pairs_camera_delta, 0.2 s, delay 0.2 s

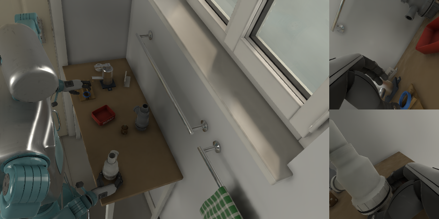R -246 293 1241, -1 -53 85, 98 16 11, 51, tips 15 12 124, 21 78 125, 4 79 126. L -434 -101 1454, 17 19 97, -91 41 8, 50, tips 15 -15 124, 21 -80 125, 4 -80 125. Base. Camera 1949, 19 -63 -76

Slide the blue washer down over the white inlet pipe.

R: position x=+0 y=+0 z=+0 rotation rx=+0.0 ry=+0.1 rz=-0.1 grip=-15 thumb thumb_x=+2 thumb_y=+41 thumb_z=-12 index index_x=-1 index_y=-26 index_z=-6 middle middle_x=+0 middle_y=-13 middle_z=-3 | L: position x=+4 y=+2 z=+17 rotation rx=-11.5 ry=-7.7 rz=+3.6 grip=+1 thumb thumb_x=+0 thumb_y=+1 thumb_z=+0 index index_x=+0 index_y=+0 index_z=+0 middle middle_x=+0 middle_y=+0 middle_z=+0
